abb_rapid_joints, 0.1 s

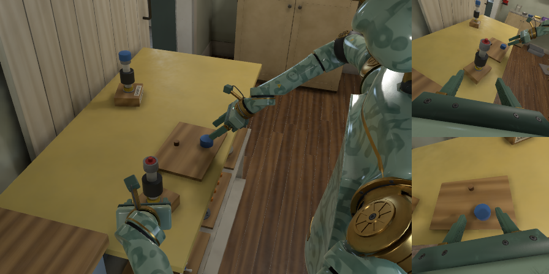R joints 55 74 -87 97 -158 22 52, 505 -429 80, 69 10 -71, 14 -99 0, 66. L joints 46 39 -54 100 -112 47 -43, 518 56 193, 34 -80 -50, -92 -39 0, 72. Torso joints 386. Base. Camera 183 651 894, 25 -76 -60, -95 -32 2
T_ROB_R: MoveAbsJ [55.2,74.2,-87.1,96.9,-157.5,22.3,51.8], vmax, fine, tool0;
T_ROB_R: g_MoveTo 65.8;
T_ROB_L: MoveAbsJ [45.9,38.6,-54.0,100.1,-111.9,47.2,-42.7], vmax, fine, tool0;
T_ROB_L: g_MoveTo 72.0;
Set_torso [385.9];
Set_base [0.0,0.0,0.0];

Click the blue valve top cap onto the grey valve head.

T_ROB_R: MoveAbsJ [54.2,72.1,-86.7,94.2,-158.0,21.3,52.3], vmax, fine, tool0;
T_ROB_L: MoveAbsJ [46.0,38.5,-54.0,100.0,-111.9,47.3,-42.8], vmax, fine, tool0;
Set_base [0.0,0.1,0.0];
